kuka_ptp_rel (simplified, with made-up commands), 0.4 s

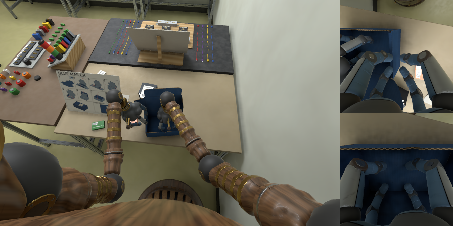R joints -32 20 -4 69 1 -90 -23, 580 101 32, -1 -1 -100, 52 85 -2, 74, tips 0 -47 179, 47 0 179, 0 47 179, -47 0 179. L joints -22 -1 38 102 21 -102 -43, 541 267 100, 8 -34 -94, -84 48 -25, 33, tips 0 26 179, 27 0 179, 0 -26 179, -27 0 179. Torso joints 572. Base. Camera 102 13 1019, 49 8 -87, 16 -99 0

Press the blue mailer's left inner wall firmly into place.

R: PTP_REL {A1 0.00, A2 0.62, A3 -0.09, A4 -3.66, A5 0.11, A6 2.94, A7 -0.01}
L: PTP_REL {A1 0.10, A2 0.32, A3 0.09, A4 -0.38, A5 -0.19, A6 -0.07, A7 -0.22}
L: GRIP(33.4)
